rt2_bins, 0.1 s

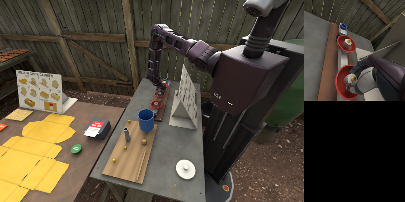R 107 -493 98, 13 1 -99, -98 -11 -13, 22, tips 13 21 105, 21 56 106, 5 56 106, -8 33 55, -18 33 50. Base. Camera 603 221 758, -39 -65 -65, -85 53 -3

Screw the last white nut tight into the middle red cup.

0 128 128 128 128 128 107 236 129 138 125 127 124 126 128 123 126 128 128 127 128 128 128 128 128 128
